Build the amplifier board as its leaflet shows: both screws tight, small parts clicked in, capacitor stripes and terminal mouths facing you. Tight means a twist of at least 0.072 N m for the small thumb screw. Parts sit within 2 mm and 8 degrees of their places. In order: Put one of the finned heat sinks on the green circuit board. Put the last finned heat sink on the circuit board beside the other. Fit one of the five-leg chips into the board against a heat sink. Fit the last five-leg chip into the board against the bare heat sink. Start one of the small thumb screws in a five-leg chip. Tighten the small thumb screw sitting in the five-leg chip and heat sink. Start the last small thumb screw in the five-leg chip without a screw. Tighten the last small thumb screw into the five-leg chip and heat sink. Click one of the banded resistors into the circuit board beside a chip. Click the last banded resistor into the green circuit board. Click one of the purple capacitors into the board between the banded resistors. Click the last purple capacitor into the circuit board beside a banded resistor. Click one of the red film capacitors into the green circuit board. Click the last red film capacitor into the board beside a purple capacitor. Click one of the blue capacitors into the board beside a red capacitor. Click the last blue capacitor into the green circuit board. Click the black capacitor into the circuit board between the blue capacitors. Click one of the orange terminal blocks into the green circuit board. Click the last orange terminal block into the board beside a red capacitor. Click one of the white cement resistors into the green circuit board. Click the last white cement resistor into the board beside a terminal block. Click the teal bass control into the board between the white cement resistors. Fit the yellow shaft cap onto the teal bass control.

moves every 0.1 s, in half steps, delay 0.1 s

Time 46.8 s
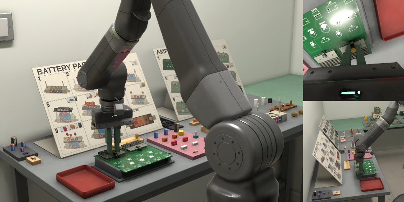C516 R470624556500600500405500467012e500495504

R502500499500600500500
R502500499500604500500
R502500499500604500500
R502500499500604500500
R502500499498604501500
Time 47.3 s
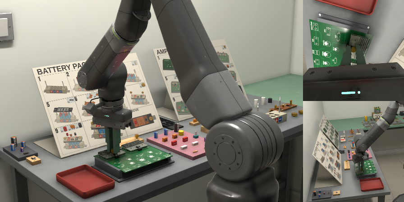C516 R470624556500600500419500559012e500495504

R500500500498604501500
R500500500500604500500
R500500500500604500500
R500500500500604500500
R500500500500604500500
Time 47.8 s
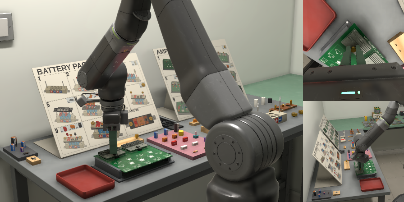C516 R470624556500600500516500599012e500495504

R500500500500604500500
R500500500500604500500
R500498500500604500500
R500498500500604500500
R501498502501604502500
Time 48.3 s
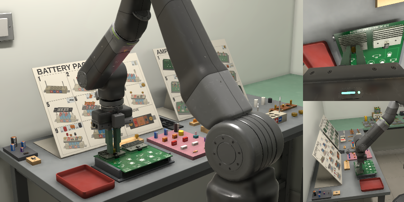C516 R470624556500600500587500549012e500495504

R501498502501604502500
R501498502500604500500
R501498502500604500500
R501498502502604499500
R503498501502604499500
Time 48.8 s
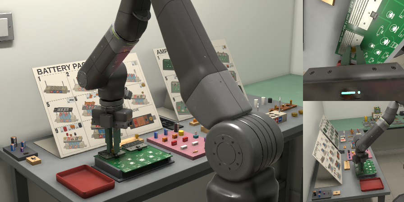C516 R470624556500600499588500453012e500495504

R503498501501604502500
R503498501501604502500
R503498501500604500500
R503498501500604500500
R502498499500602500500
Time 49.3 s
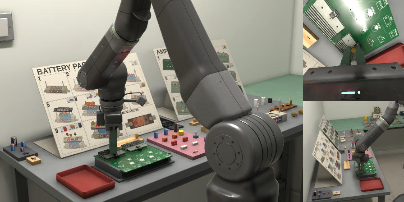C516 R470624556499600500509500400012e500495504

R502498499500588500500
R502498499500566500510
R502498499500536500506
R502498499500512500500
hold
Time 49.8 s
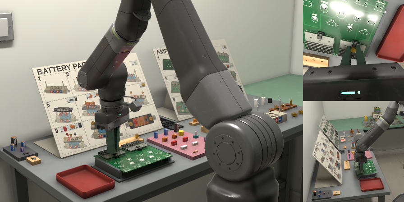C516 R470624556499600500450500413014e500495504

hold
hold
hold
hold
hold
R502500499500464500500
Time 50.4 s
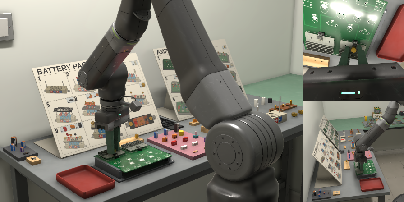C516 R470624557499600500450500414018e500495504

R502500499500428500500
R501498497502410499500
R501498497502400499500
R499498498500396500500
R500498500500396500500
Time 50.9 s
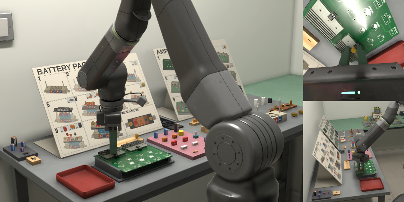C516 R470624556500600500522500403018e500495504

R502498499500396500500
R502498499500396500500
R502500499500396500500
R501500497502396499500
R501498497502396499500
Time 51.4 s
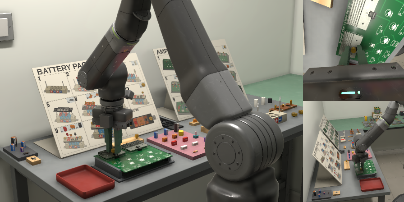C516 R470624557500600500594500466018e500495504

R499498498500396500500
R500498500500396500500
R502500499500396500500
R502498499500396500500
R501498497502396499500
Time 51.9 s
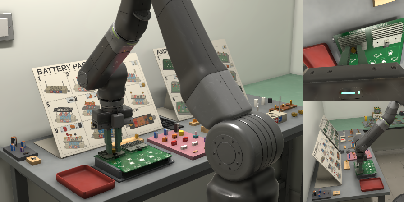C516 R470624557500600500579500561018e500495504

R501498497502396499500
R501498497500396500500
R502500499500396500500
R502500499500396500500
R500498500500396500500
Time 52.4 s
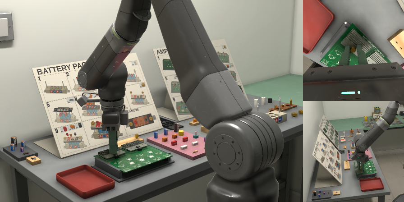C516 R470624556500600500492500600018e500495504

R499498498502396499500
R501498497502394499500
R501498497500394500500
R502498499500396500500
R502500499500396500500
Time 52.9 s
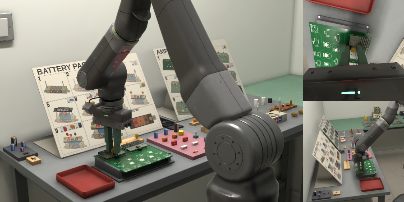C516 R470624556500600500411500546018e500495504

R502500499501396502500
R500498500501400502500
R499498498502414499500
R501498497502434499500
R501498497500464500500
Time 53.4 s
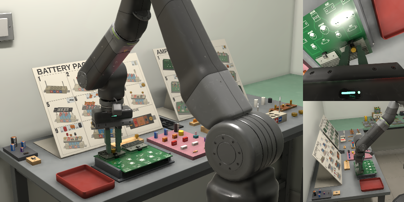C516 R470624557500600500409500460018e500495504

R502498499500488500500
hold
R501500497500500500490
hold
hold
hold
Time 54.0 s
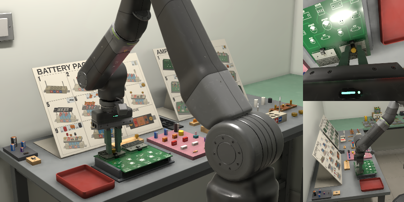C516 R470624556500600500413500450014e500495504

R502498499
hold
R502498499500500500496
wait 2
R502498499500536500500
R502498499500574500500
R502498499500592500500
R502498499500600500500
